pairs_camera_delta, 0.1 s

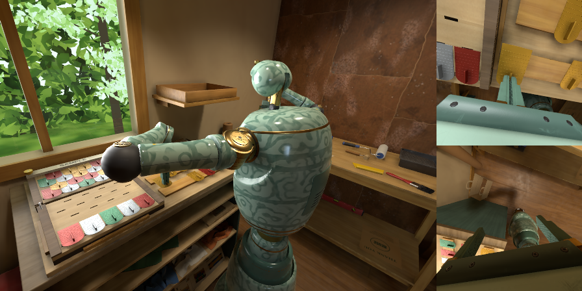R 324 -167 1261, -7 92 39, 97 16 -19, 110. L -222 148 816, -5 92 39, 70 -25 67, 3. Base. Camera 567, 6 -92 -40

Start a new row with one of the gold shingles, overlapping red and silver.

R: position x=+0 y=+0 z=+0 | L: position x=-37 y=+5 z=-36 rotation rx=-0.7 ry=-0.4 rz=-0.4 grip=-3 | base forward=+0 left=+0 turn_left=+0.0
